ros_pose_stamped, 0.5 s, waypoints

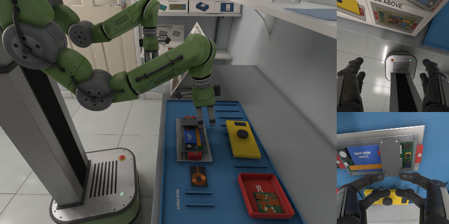R 516 -240 63, 20 -6 -98, 28 96 0, 28, tips 18 -24 131, 18 21 131, -18 12 129, -18 -13 129. L 372 122 125, 0 0 -100, 0 -100 0, 126, tips 18 74 147, 18 -74 147, -18 -74 147, -18 74 147. Base. Camera 288 -692 465, 16 79 -59, 98 -20 0
right_pose: {position: {x: 0.5158, y: -0.2400, z: 0.0627}, orientation: {x: 0.139, y: 0.985, z: -0.016, w: 0.102}}
right_gripper: {position: 0.0282}
right_thumb: {thumb_x: 0.0180, thumb_y: -0.0236, thumb_z: 0.1314}
right_index: {index_x: 0.0184, index_y: 0.0206, index_z: 0.1312}
right_middle: {middle_x: -0.0184, middle_y: 0.0125, middle_z: 0.1293}
right_ring: {ring_x: -0.0184, ring_y: -0.0134, ring_z: 0.1292}
left_pose: {position: {x: 0.3723, y: 0.1220, z: 0.1249}, orientation: {x: -1.000, y: 0.000, z: 0.001, w: 0.001}}
left_gripper: {position: 0.1261}
left_thumb: {thumb_x: 0.0184, thumb_y: 0.0740, thumb_z: 0.1466}
left_index: {index_x: 0.0184, index_y: -0.0741, index_z: 0.1465}
left_middle: {middle_x: -0.0184, middle_y: -0.0741, middle_z: 0.1465}
left_ring: {ring_x: -0.0184, ring_y: 0.0741, ring_z: 0.1465}
base: {forward: 0.0000, left: 0.0000, turn_left: 0.000}

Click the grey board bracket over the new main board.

right_pose: {position: {x: 0.5214, y: -0.2334, z: 0.0589}, orientation: {x: 0.112, y: 0.988, z: -0.013, w: 0.106}}
right_gripper: {position: 0.0140}
right_thumb: {thumb_x: 0.0180, thumb_y: -0.0151, thumb_z: 0.1274}
right_index: {index_x: 0.0174, index_y: 0.0081, index_z: 0.1252}
right_middle: {middle_x: -0.0184, middle_y: 0.0063, middle_z: 0.1260}
right_ring: {ring_x: -0.0184, ring_y: -0.0072, ring_z: 0.1259}
left_pose: {position: {x: 0.3722, y: 0.1218, z: 0.1250}, orientation: {x: -1.000, y: 0.000, z: 0.000, w: 0.000}}
base: {forward: -0.0004, left: 0.0004, turn_left: 0.000}
